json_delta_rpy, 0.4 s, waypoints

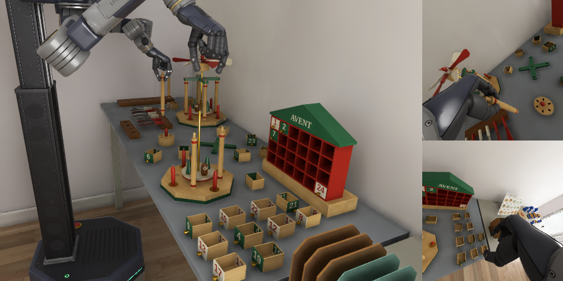R 404 -623 444, 0 0 -100, 86 -50 0, 22, tips 15 21 124, 15 73 126, 7 43 74, -10 40 66, -21 39 59. L 378 99 278, 2 1 -100, -99 -13 -2, 8, tips 15 -34 124, 24 -56 126, 6 -59 125, -10 -42 56, -22 -42 51. Base. Camera 209 -1388 568, 24 90 -37, 97 -25 4

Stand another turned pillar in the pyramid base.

{"right": {"position": {"x": -0.3, "y": 0.0, "z": -0.7}, "thumb": {"thumb_x": 0.1, "thumb_y": 0.1, "thumb_z": 0.0}, "index": {"index_x": 0.5, "index_y": -0.1, "index_z": -0.8}, "middle": {"middle_x": 0.0, "middle_y": 0.1, "middle_z": 0.2}, "ring": {"ring_x": 0.0, "ring_y": 0.0, "ring_z": -0.3}, "little": {"little_x": 0.2, "little_y": 0.0, "little_z": 0.0}}, "left": {"position": {"x": 4.2, "y": -148.1, "z": -0.3}, "rotation": {"roll": -0.3, "pitch": 0.1, "yaw": -16.9}, "grip": 0.00, "thumb": {"thumb_x": 1.7, "thumb_y": -13.7, "thumb_z": -5.1}, "index": {"index_x": -2.4, "index_y": 6.3, "index_z": -3.2}, "middle": {"middle_x": -0.3, "middle_y": 7.9, "middle_z": -3.3}, "ring": {"ring_x": -0.2, "ring_y": -0.3, "ring_z": -0.3}, "little": {"little_x": 0.4, "little_y": 0.0, "little_z": 0.0}}, "base": {"forward": 0.0, "left": 0.2, "turn_left": 0.0}}
